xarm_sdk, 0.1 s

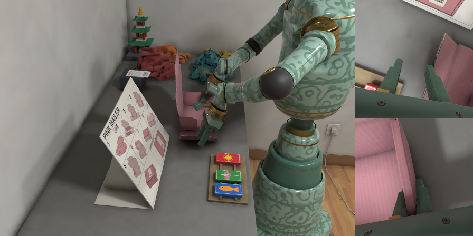R 457 -87 823, 50 3 -87, 6 -100 0, 9. L 433 302 869, 39 8 -92, 17 -98 -2, 39. Base. Camera 394 1504 1659, 9 -86 -50, -99 -12 2
right.set_servo_cartesian([456.8, -87.3, 822.5, -179.8, -30.1, 3.2])
right.set_gripper_position(66)
left.set_servo_cartesian([432.5, 302.4, 868.6, -179.0, -23.3, 9.6])
left.set_gripper_position(305)
base.move(0.0, 0.0, 0.0)

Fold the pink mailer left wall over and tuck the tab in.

right.set_servo_cartesian([457.5, -86.0, 819.4, -179.4, -31.4, 2.8])
right.set_gripper_position(32)
left.set_servo_cartesian([434.2, 293.2, 879.2, -179.5, -23.1, 8.8])
left.set_gripper_position(309)
base.move(0.0, 0.1, 0.0)
